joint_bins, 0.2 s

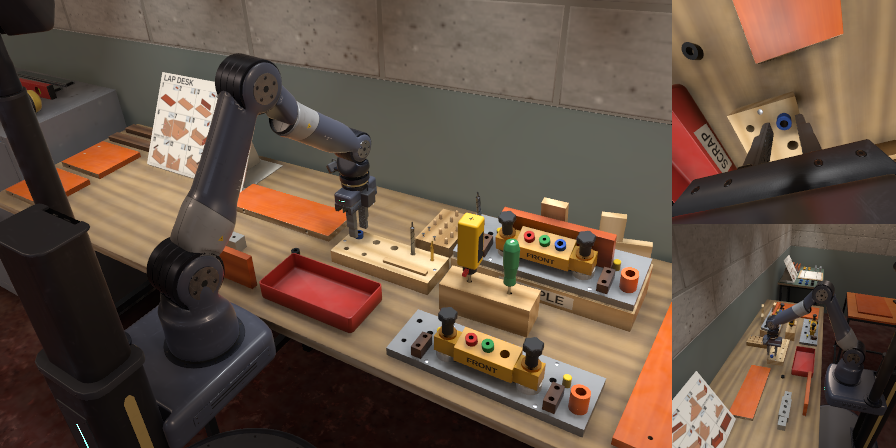R joints 8 41 86 0 53 81, 521 -68 61, 0 0 -100, 100 1 0, 34. Torso joints 440. Base. Camera -489 -814 899, 65 53 -55, 58 -81 -9

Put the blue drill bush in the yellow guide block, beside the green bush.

128 130 129 128 124 128 73 128 128 128 128
